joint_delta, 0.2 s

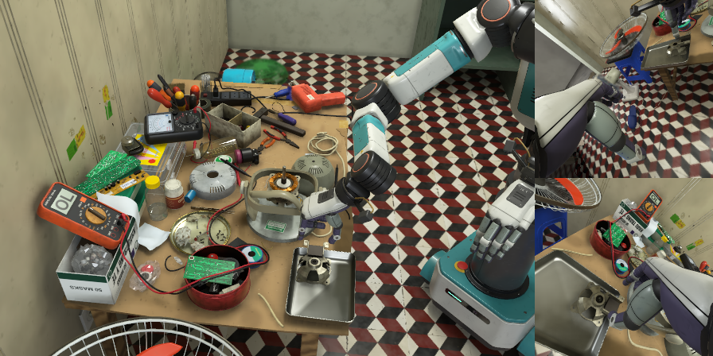R joints 56 28 -53 89 13 -98 86, 637 -193 98, 0 0 -100, 68 -73 0, 33, tips 15 12 122, 15 83 123, 6 36 87, -9 32 78, -18 32 70. L joints 15 -1 -21 144 -13 -113 12, 412 93 188, -2 0 -100, -100 0 2, 93, tips 15 10 122, 21 -103 119, 4 -105 123, -13 -106 119, -28 -102 98. Torso joints 225. Camera 1244 385 976, -48 -60 -64, -78 62 0

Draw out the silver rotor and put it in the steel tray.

R516502513521511467486501t500500500i500499500m500500500r500499499l501500500
